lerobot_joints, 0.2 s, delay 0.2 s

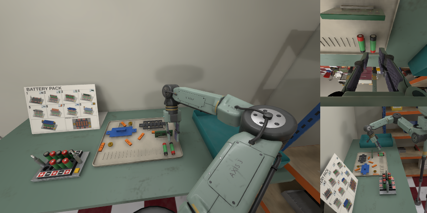R joints 65 110 -96 101 -57 103 33, 611 -124 86, -44 0 -90, 1 -100 0, 27. Torso joints 615. Base. Camera 243 -11 561, 81 -10 -58, -12 -99 0
{"j1.pos": 64.7, "j2.pos": 110.1, "j3.pos": -96.1, "j4.pos": 100.6, "j5.pos": -56.7, "j6.pos": 102.7, "j7.pos": 33.3, "grip.pos": 23, "t1.pos": 615.1, "forward.pos": 0.0, "left.pos": 0.0, "turn_left.pos": 0.0}

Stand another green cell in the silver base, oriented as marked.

{"j1.pos": 64.6, "j2.pos": 109.8, "j3.pos": -96.6, "j4.pos": 101.0, "j5.pos": -57.2, "j6.pos": 102.0, "j7.pos": 33.9, "grip.pos": 23, "t1.pos": 615.0, "forward.pos": 0.0, "left.pos": 0.0, "turn_left.pos": 0.0}
